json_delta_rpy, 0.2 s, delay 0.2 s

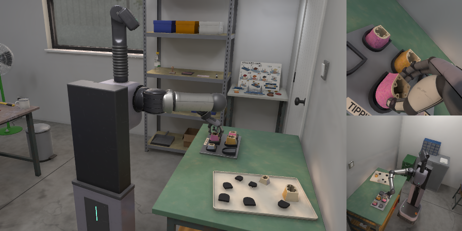R 515 -306 887, 12 1 -99, 12 -99 0, 37, tips 12 15 104, 20 65 106, 5 65 105, -8 36 47. Base. Camera -926 -713 1505, 86 40 -33, 43 -90 2

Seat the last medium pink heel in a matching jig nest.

{"arm": {"position": {"x": -0.7, "y": 0.2, "z": -3.2}, "rotation": {"roll": -0.1, "pitch": 2.3, "yaw": -0.1}, "grip": 0.28}}
